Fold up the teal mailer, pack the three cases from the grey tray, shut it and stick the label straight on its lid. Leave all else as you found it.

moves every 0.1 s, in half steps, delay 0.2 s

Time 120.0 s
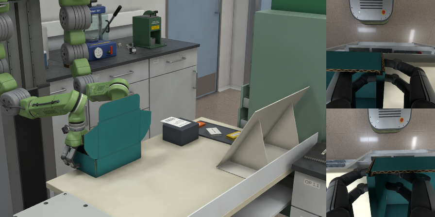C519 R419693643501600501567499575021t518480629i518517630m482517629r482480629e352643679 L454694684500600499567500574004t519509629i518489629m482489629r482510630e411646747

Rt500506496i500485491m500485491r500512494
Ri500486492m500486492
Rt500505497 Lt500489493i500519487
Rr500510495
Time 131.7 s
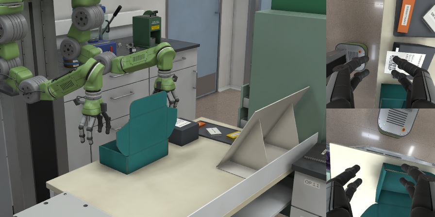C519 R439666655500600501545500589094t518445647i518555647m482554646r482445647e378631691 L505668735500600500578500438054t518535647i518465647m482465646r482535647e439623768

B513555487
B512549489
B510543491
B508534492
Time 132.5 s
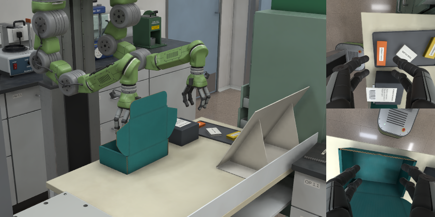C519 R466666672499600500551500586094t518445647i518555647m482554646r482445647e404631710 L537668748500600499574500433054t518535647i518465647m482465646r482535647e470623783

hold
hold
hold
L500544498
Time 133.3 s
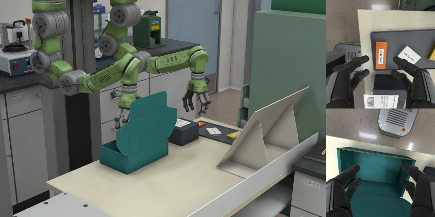C519 R466666672500600500551500586094t518445647i518555647m482554646r482445647e405631710 L536679747499600500574500433054t518535647i518465647m482465646r482535647e469630783

L498538500
L500518502
hold
hold
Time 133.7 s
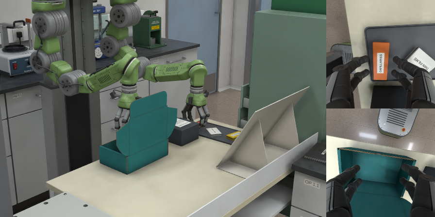C519 R465666671500600501551500586094t518445647i518555647m482554646r482445647e405631710 L536691746500600500574500432054t518535647i518465647m482465646r482535647e469634784

hold
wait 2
L498500500
hold
hold
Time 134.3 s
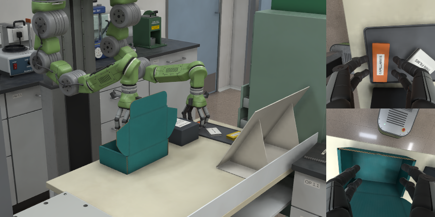C519 R465666671500600501551500586094t518445647i518555647m482554646r482445647e405631710 L536691746500600500574500433054t518535647i518465647m482465646r482535647e468634784

L498498500
hold
Lt500497500i500503500m500502500r500497500
Lt500495500i500505500m500505500r500495500
Lt500495500i500501500r500495500
Lt500495500i500499500m500505500r500495500
Lt500495500m500504500r500495500
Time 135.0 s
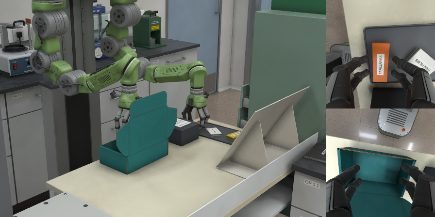C519 R465666671500600501551500586094t518445647i518555647m482554646r482445647e405631710 L536691746500600500574500433049t518532647i518467647m482467646r482532647e468634784

Lt500495500m500504500r500495500
Lt500495500m500499500r500495500
Lt500495500m500499500r500495500
Lt500495500r500495500
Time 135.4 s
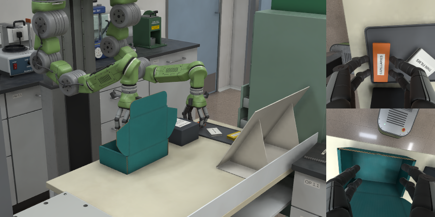C519 R465666671500600501551500586094t518445647i518555647m482554646r482445647e405631710 L536691746500600500574500433045t518526647i518465647m482471646r482527647e468634784

Lt500495500r500495500
Lt500495500r500495500
Lt500495500r500494500
Lt500495500r500499500
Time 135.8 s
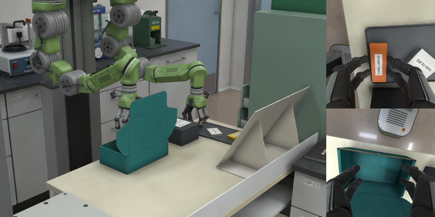C519 R465666671500600501551500586094t518445647i518555647m482554646r482445647e405631710 L536691746500600500574500432039t518520647i518465647m482469646r482522647e468634784

Lt500496499i500506499m500507499r500494498
Lt500490495i500519496m500520495r500483493
Lt500483491i500530491m500531490r500473487
Lt500481491i500531491m500532489r500471486
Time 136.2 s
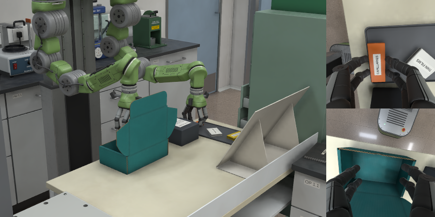C519 R465666671500600501551500586094t518445647i518555647m482554646r482445647e405631710 L536691746500600500574500433034t518517647i518467646m482469646r482519647e468634784

Li500529491
hold
hold
R484498482500486500500 L498482502
R471496462500470500500e490484492 L498460502500502500500e502496500
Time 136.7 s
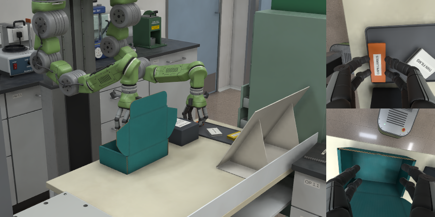C519 R465666671500600501551500586094t518445647i518555647m482554646r482445647e405631710 L536691746500600500574500433032t518516646i518468646m482470646r482518646e468634784

R465496454500464500500 L498430500
R465496454500464500500 L494408496
R465496454500464500500 L480404482
R467496456500464498500 L465414460
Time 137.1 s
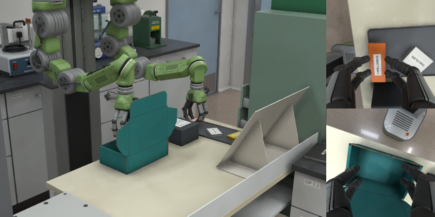C519 R460666664500600501532499595094t518445647i518555647m482554646r482445647e402628708 L536680746500600499573499432032t518516646i518468646m482470646r482518646e469630783

R467496456498464498500 L457446433
R467496456498466500500 L451480415500498502500
R467496456498464500500 L443496411500498500500
R467494454498464500500 L433498417
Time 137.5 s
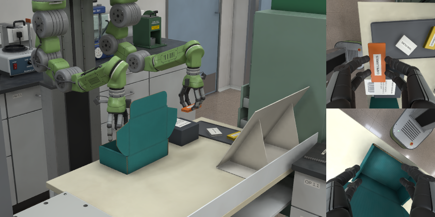C519 R453665654500600501505499600094t518445647i518555647m482554646r482445647e401626704 L529666736500600500573500432032t518516646i518468646m482470646r482518646e469625779

R467496456500464500500e498494490 L423496425e488496478
R467494456500466500500 L417496429
R465494456498466500500 L417498433498498502500
R467496456498464500500 L419498433
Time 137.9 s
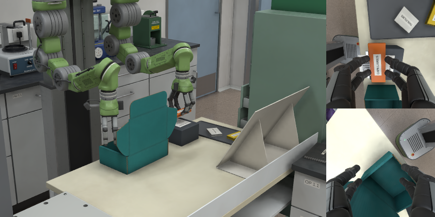C519 R447664644500600501478499597094t518445647i518555647m482554646r482445647e400623700 L514665717501600500574500433032t518516646i518468646m482470646r482518646e467625774

R469496456500464500500 L421500427
R469494456498464500500 L425504423
R467496456498464500500 L431506419
R467496456500466500500 L437508419
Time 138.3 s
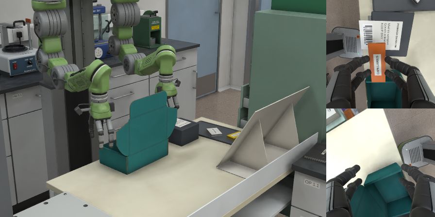C519 R440664634500600501453499588094t518445647i518555647m482554646r482445647e399620695 L497666701500600500575500433032t518516646i518468646m482470646r482518646e465626766

R467494458500466500500 L437512417498498500500
R469494460498468500500 L437512415
R482496476498480500500 L437510415
R494498494498492500500 L443510421
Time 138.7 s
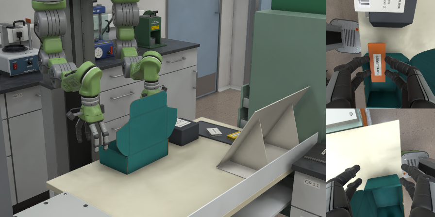C519 R433663624500600501431499573094t518445647i518555647m482554646r482445647e399617690 L483668683501600501575500434032t518516646i518468646m482470646r482518646e463626753

L465506452
hold
hold
hold
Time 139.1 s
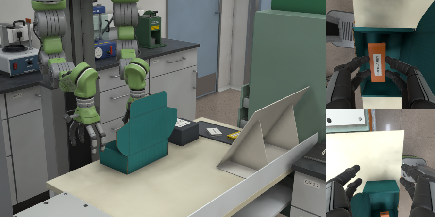C519 R432663621500600500427500568094t518445647i518555647m482554646r482445647e398617689 L473670669501600501575500434032t518516646i518468646m482470646r482518646e461625743

Lt500482492m500531488r500473487
hold
hold
R502498502 L502500504
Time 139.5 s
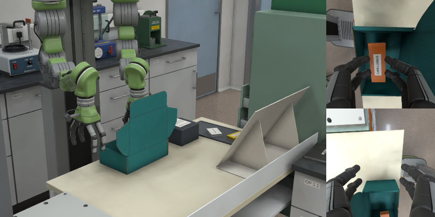C519 R432663622500600500427500568094t518445647i518555647m482554646r482445647e398617689 L473670669500600500575499434032t518516646i518468646m482470646r482518646e461625744

hold
hold
hold
hold
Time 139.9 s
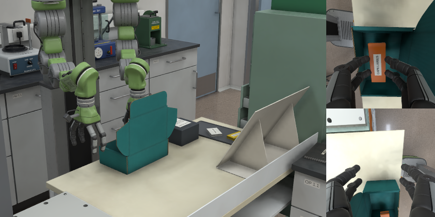C519 R432663621500600500427500568094t518445647i518555647m482554646r482445647e399617689 L474670669500600500575499434032t518516646i518468646m482470646r482518646e461625744

L500540502
L502578502
L502586504
L502572502
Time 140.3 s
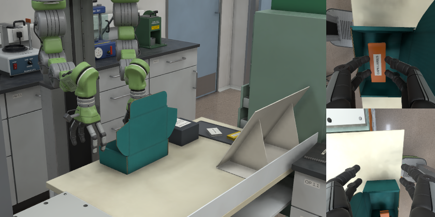C519 R432663621500600500427500568094t518445647i518555647m482554646r482445647e399617689 L474676669500600500575500434032t518516646i518468646m482470646r482518646e461629745

L500552504
L500530504
L500512502
L500502502500500500500
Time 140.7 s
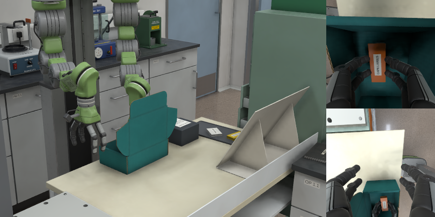C519 R432663621500600500427500568094t518445647i518555647m482554646r482445647e399617689 L474690669500600500575500434032t518516646i518468646m482470646r482518646e461633746

hold
hold
Lt500491497i500515497m500516496r500486495
Lt500499500i500501500m500501500r500499500
Lt500501500i500499500m500499500r500501500
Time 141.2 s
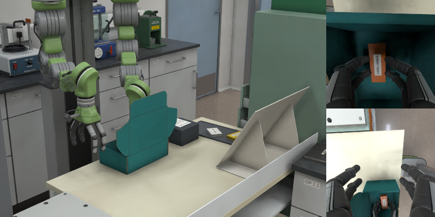C519 R432663621500600500427500568094t518445647i518555647m482554646r482445647e399617689 L474691669500600500575500434032t518516646i518468646m482470646r482518646e461633746

Lt500501500i500498500m500499500r500501500
Lt500502500i500498500m500499500r500501500
Lt500502500i500498500m500498500r500502500
Lt500512500i500494500m500493500r500511500
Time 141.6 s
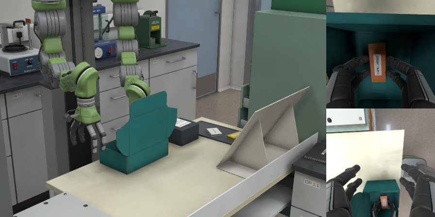C519 R432663621500600500427500568094t518445647i518555647m482554646r482445647e399617689 L474691669500600500575500434037t518519647i518465646m482468646r482520646e461633746

Lt500511500i500496500m500494500
Li500498500m500497500r500508500
Li500502500m500501500
Li500504500m500503500
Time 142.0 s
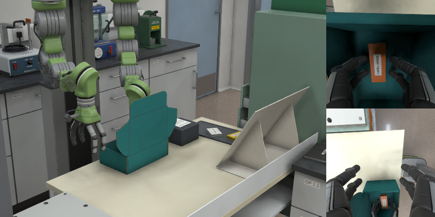C519 R432663621500600500427500568094t518445647i518555647m482554646r482445647e399617689 L474691669500600500575500434052t518530647i518461646m482462646r482530647e461633746

Li500505500m500504500
Li500505500m500505500
Li500505500m500505500
hold
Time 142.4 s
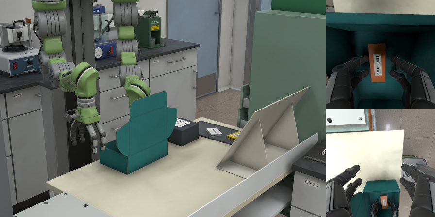C519 R432663621500600500427500568094t518445647i518555647m482554646r482445647e399617689 L474691669500600500575500434049t518530647i518466647m482466646r482531647e461633746

hold
hold
hold
L500498504
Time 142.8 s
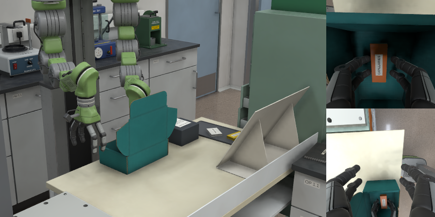C519 R432663621500600500427500568094t518445647i518555647m482554646r482445647e399617689 L474691669500600500575500434045t518530647i518469647m482469646r482531647e461633746

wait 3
L500474502t500506500i500495500m500495500r500506500
L500446502t500510500i500491500m500490500r500510500
L498422502i500491500
L502412508500498500500
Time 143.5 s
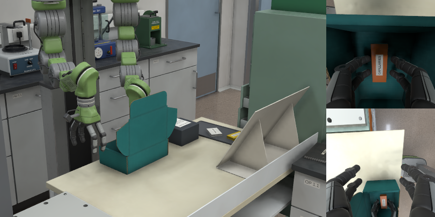C519 R432663621500600500427500568094t518445647i518555647m482554646r482445647e399617689 L474688669500600500575500434050t518533647i518467647m482468646r482533647e461632746

L518416532500488500500
L535432560502478502500
L553458581502472502500
L565480591502472500500
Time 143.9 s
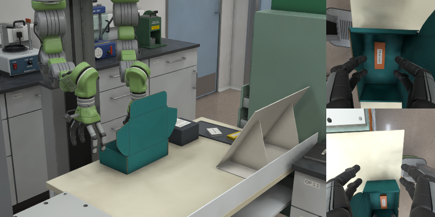C519 R432663621500600500427500568094t518445647i518555647m482554646r482445647e399617689 L476670673500600499579499438064t518540647i518460647m482460646r482540647e462627749

L567492593502472500500
L569494591502472500500
L575494585502472500500
L581496577502472500500
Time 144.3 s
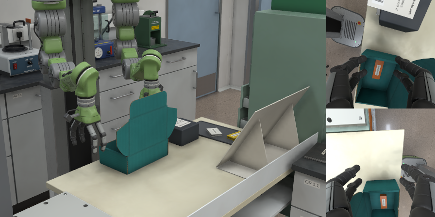C519 R432663621500600500427500568094t518445647i518555647m482554646r482445647e399617689 L490666692500600499590500456064t518540647i518460647m482460646r482540647e465628763

L591502567502470500500
L599506555502470498500
L603506549502472498500
L603506547502472500500
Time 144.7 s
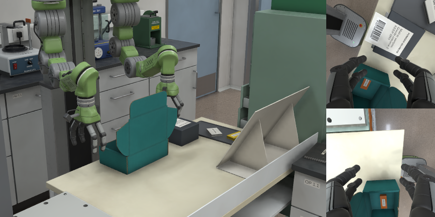C519 R432663621500600500427500568094t518445647i518555647m482554646r482445647e399617689 L508666707499600499597500476064t518540647i518460647m482460646r482540647e469629769

L603504547502472500500
L601504549500472498500
L601504547500472498500
L603504547500472498500
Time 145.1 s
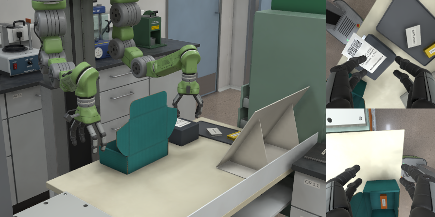C519 R432663621500600500427500568094t518445647i518555647m482554646r482445647e399617689 L530667717499600500600501497064t518540647i518460647m482460646r482540647e479628769

L603504547500472498500
L595504545500474498500
L556502527500484498500
L518500510
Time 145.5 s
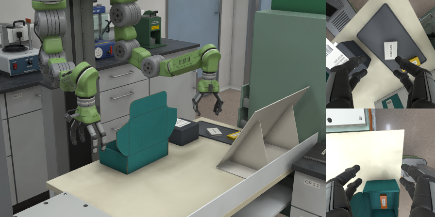C519 R432663621500600500427500568094t518445647i518555647m482554646r482445647e399617689 L552668727499600500598501518064t518540647i518460647m482460646r482540647e492627768

hold
hold
hold
hold
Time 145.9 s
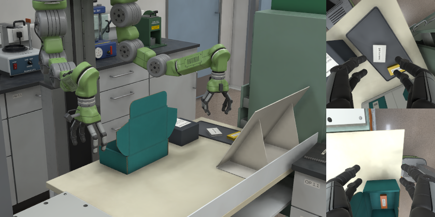C519 R432663622500600500427500568094t518445647i518555647m482554646r482445647e399617689 L557668730500600500597501522064t518540647i518460647m482460646r482540647e493627768

hold
L498500500
hold
hold
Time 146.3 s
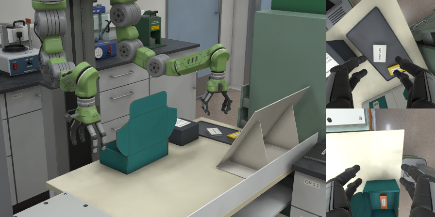C519 R432663621500600500427500568094t518445647i518555647m482554646r482445647e399617689 L557668730500600500597500522064t518540647i518460647m482460646r482540647e493627768

hold
L496542500
L492586498
L494594498
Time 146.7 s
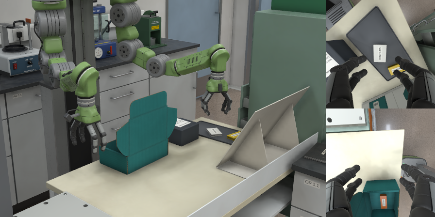C519 R432663622500600500427500568094t518445647i518555647m482554646r482445647e399617689 L557672729500600500597500522064t518540647i518460647m482460646r482540647e493629768

L498580500
L498558502
L498536502500500498500
L498516502
